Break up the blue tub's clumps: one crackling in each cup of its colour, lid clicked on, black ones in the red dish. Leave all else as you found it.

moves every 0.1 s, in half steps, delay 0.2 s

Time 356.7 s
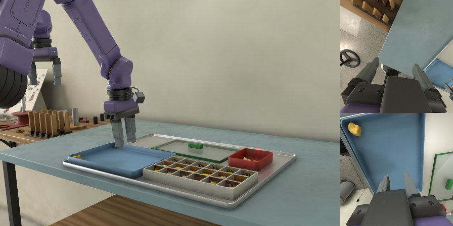C510 R462566504505600502558496581040e427446458 L388527572500600500595500469094e328465513

R367502523497502507500
R388502519
R424502513
hold
hold
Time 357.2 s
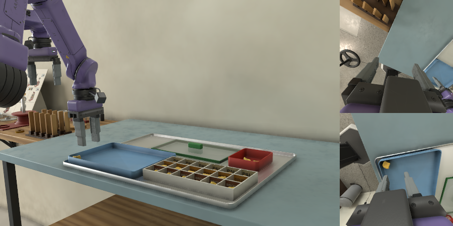C510 R438566508502600500559499581043e417446459 L388527572500600500595500469094e328465513

hold
hold
hold
hold
hold
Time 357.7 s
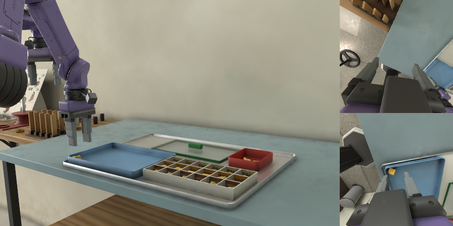C510 R433566509500600500559500581043e415446459 L388527572500600500595500469094e328465513

R499520502
R499540502
R499550502
R499546502
R500534500
R500522500
